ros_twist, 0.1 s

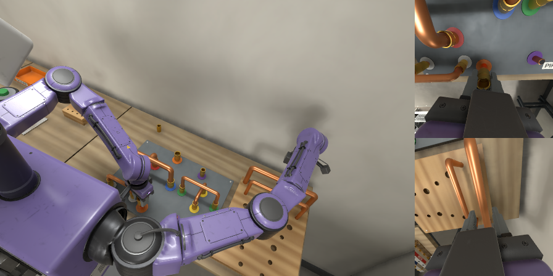R 587 -550 1026, 0 0 -100, 100 -3 0, 38. L 282 -77 933, 0 0 -100, -26 -97 0, 28. Base. Camera -39 -369 1741, 66 18 -73, 40 -91 14

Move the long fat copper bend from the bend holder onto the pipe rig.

right_twist: {linear: {x: 0.002, y: 0.002, z: -0.075}, angular: {x: 0.00, y: 0.00, z: 0.00}}
right_gripper: {position: 0.038}
left_twist: {linear: {x: 0.000, y: -0.003, z: -0.050}, angular: {x: 0.00, y: 0.00, z: 0.00}}
left_gripper: {position: 0.018}
cmd_vel: {linear: {x: 0.000, y: 0.000}, angular: {z: 0.00}}
